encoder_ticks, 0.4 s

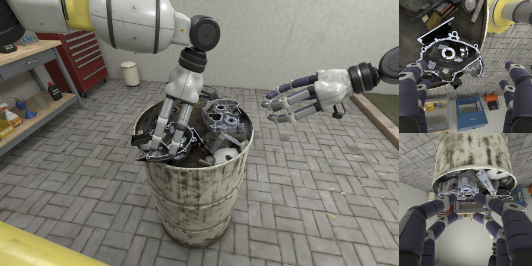R joints 92 43 -82 93 119 -52 -124, 802 -81 1066, 18 78 -60, -97 22 0, 45, tips 30 -35 234, 29 36 235, -29 35 235, -29 -35 234. L joints 121 27 -116 96 -60 100 -107, 613 275 1011, -24 29 -93, -95 -26 17, 202, tips 30 120 234, 29 -117 235, -29 -116 235, -29 117 235. Torso joints 561. Camera 152 24 1435, 73 22 -65, 28 -96 0
3093,2539,1112,3109,3402,1453,633,45,30,-35,234,29,36,235,-29,35,235,-29,-35,234,3422,2360,733,3138,1365,3188,827,202,30,120,234,29,-117,235,-29,-116,235,-29,117,235,561

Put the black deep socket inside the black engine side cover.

3093,2539,1112,3109,3402,1453,633,45,30,-35,235,29,36,235,-29,35,235,-29,-34,234,3419,2361,735,3138,1346,3189,798,184,30,104,234,29,-105,235,-29,-104,235,-29,104,234,561
